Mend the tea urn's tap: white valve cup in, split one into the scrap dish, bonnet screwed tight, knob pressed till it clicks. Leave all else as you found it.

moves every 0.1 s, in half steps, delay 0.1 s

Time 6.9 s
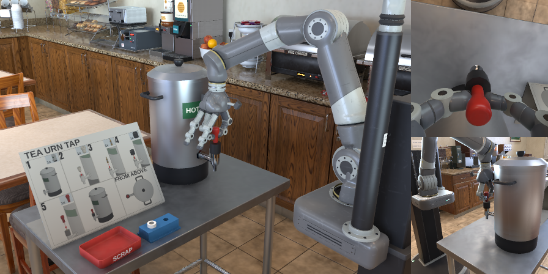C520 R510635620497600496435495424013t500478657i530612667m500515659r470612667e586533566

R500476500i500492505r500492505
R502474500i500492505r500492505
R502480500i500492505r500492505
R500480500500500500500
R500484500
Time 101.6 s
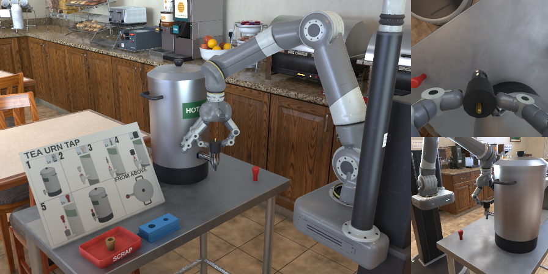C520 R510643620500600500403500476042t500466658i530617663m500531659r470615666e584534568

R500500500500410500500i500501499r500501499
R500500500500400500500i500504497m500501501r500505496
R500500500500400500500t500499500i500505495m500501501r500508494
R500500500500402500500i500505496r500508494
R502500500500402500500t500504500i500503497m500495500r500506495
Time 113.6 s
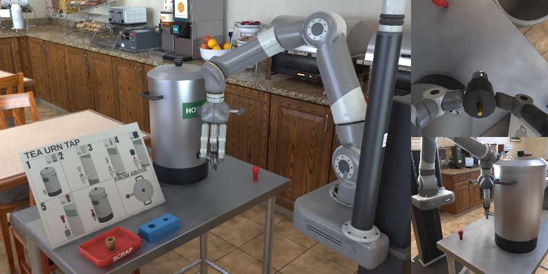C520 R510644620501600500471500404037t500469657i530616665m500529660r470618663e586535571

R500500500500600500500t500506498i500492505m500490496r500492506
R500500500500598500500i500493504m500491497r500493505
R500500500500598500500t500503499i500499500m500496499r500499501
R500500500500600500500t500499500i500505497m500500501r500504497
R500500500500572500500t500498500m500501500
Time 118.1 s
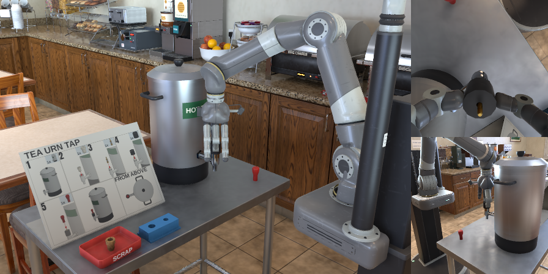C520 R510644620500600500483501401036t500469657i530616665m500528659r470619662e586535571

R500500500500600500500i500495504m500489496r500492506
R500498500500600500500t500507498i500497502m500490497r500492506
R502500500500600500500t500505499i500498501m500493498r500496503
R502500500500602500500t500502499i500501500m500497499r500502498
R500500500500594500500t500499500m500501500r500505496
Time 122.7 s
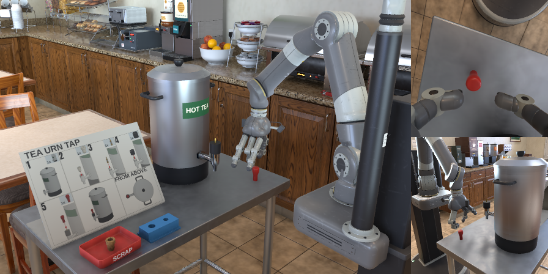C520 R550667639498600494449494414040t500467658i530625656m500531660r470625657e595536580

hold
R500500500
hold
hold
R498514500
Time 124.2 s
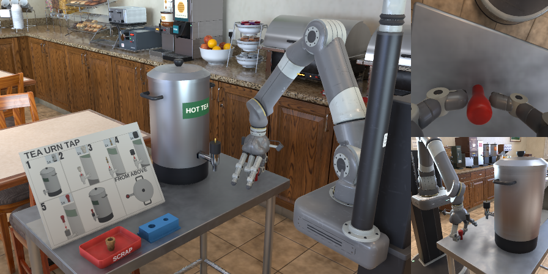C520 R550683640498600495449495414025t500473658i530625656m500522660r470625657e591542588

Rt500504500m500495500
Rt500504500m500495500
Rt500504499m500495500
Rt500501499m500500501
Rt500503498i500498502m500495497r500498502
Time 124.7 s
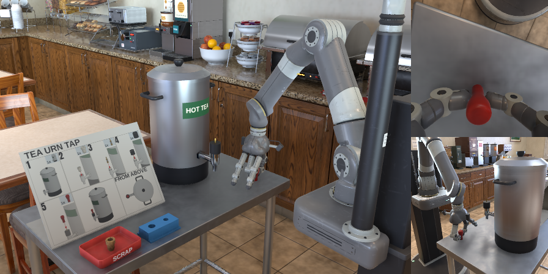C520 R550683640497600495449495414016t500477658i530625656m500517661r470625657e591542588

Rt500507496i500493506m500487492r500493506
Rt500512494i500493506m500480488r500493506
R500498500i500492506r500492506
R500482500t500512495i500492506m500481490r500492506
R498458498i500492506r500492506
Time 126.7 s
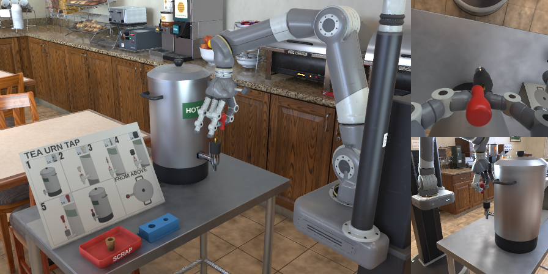C520 R512624620497600496436495423012t500479657i530598675m500514659r470598676e590531564

R484534501
R498522500
hold
R502502500
hold
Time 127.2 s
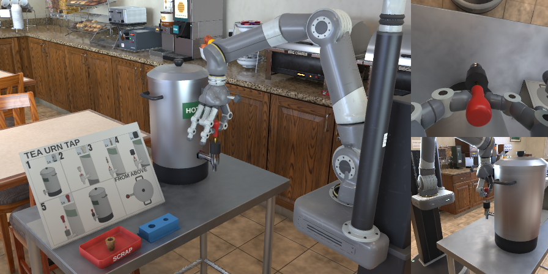C520 R510629620497600496435495424012t500479657i530598675m500514659r470598676e588532566

hold
R500502500
R500506500500500502500
R500510500
R500508500
R500508500
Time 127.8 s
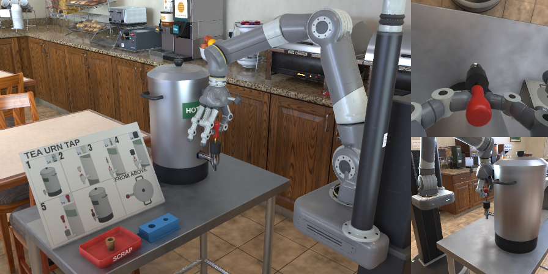C520 R510631620496600496435494424012t500479657i530598675m500514659r470598676e588532566

R500510500
R500510500
R500510500
R500510500
R500508500
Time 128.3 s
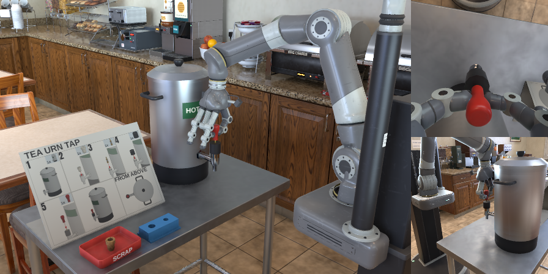C520 R510633620496600496435494424012t500479657i530598675m500514659r470598676e588533567

R500506500
hold
hold
R500504500
R500512500
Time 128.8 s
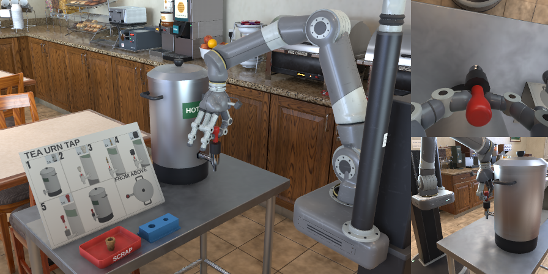C520 R510635620496600496435494424012t500479657i530598675m500514659r470598676e588533567

R500516500
R502518500
R502522500
R502528500
hold
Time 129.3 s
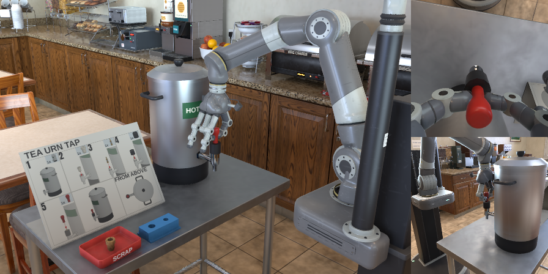C520 R510636620495600496435494424012t500480655i530598675m500515658r470598676e587533568

hold
hold
hold
hold
R500502498
R500492498
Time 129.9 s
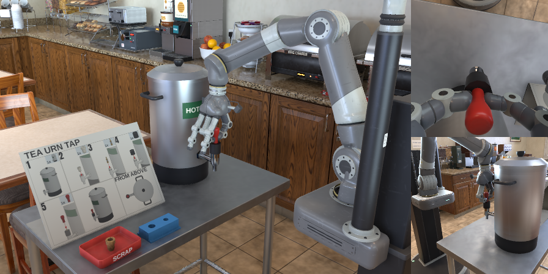C520 R510638620496600496435494424012t500479656i530598675m500514658r470598676e587533568

R500492498
Rt500509496m500486493
Rt500503498m500495497
Rt500499499m500500499
Rt500498499m500502499
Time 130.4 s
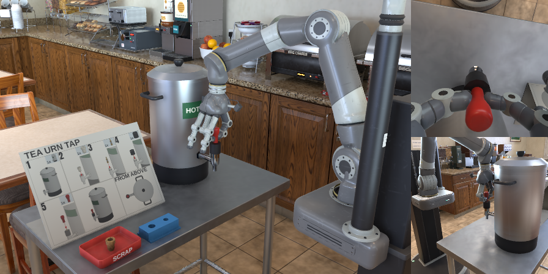C520 R510637620496600496435494424013t500479657i530598675m500515659r470598676e587533568

Rt500497499m500503499
Rt500496500m500504499
Rt500489502i500513492m500513501r500513492
Rt500492501i500516490r500515491
Rt500495501i500516490r500516490
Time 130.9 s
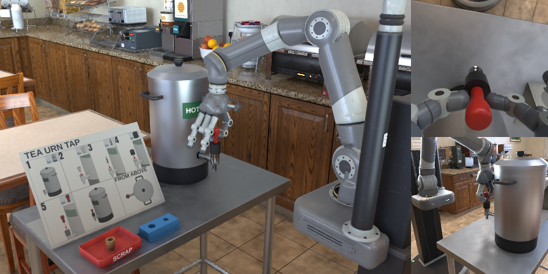C520 R510636620496600496435494424029t500471657i530604672m500523659r470604672e587533568

Ri500515489r500514490
Ri500511491r500511491
Ri500508493r500509493
R500498502
R500482502
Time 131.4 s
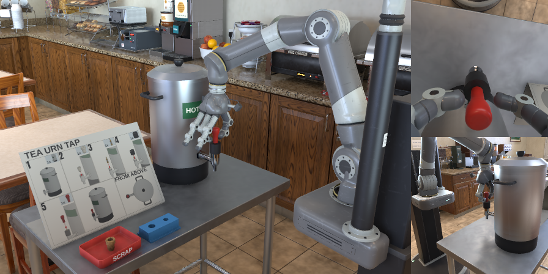C520 R510636620496600496435494424038t500468658i530623658m500529660r470623658e587533568

R502464500i500501499r500501499
R502452498i500501499
R500450500t500496500m500504500
R502450500
R505450495t500497500
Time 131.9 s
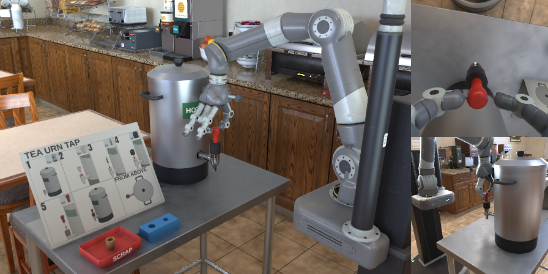C520 R510625620496600496435494424041t500467658i530624657m500531660r470623659e590531564

R517442483502500498500
R528432473504502497500
R537426464503502495500
R540430461501500496500
R539448463501500496500
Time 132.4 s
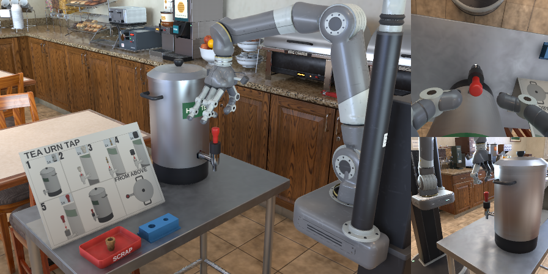C520 R517608613497600499435497424045t500465658i530625657m500533660r470623659e597527553

R539470463501500496500
R532498471501500496500
R521516480
R511516490
hold
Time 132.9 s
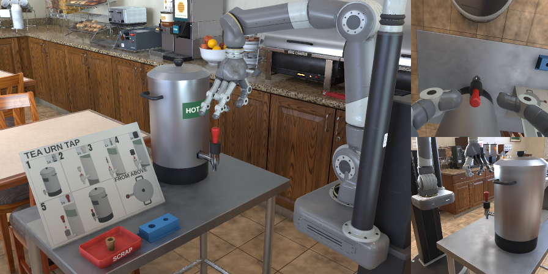C520 R525604605499600500435500424045t500465658i530625657m500533660r470623659e603525544

hold
hold
hold
hold
hold
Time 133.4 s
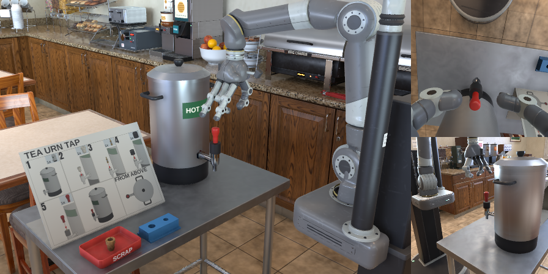C520 R525605605500600500435500424045t500465658i530625657m500533660r470623659e603525545

hold
hold
hold
hold
hold
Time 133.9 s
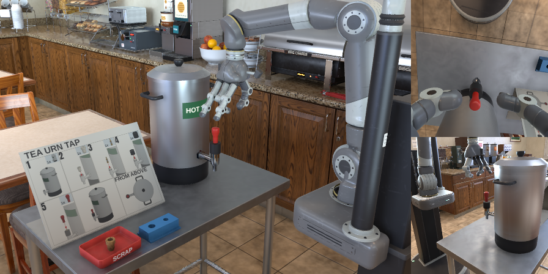C520 R525605605500600500435500424045t500465658i530625657m500533660r470623659e603525545

done
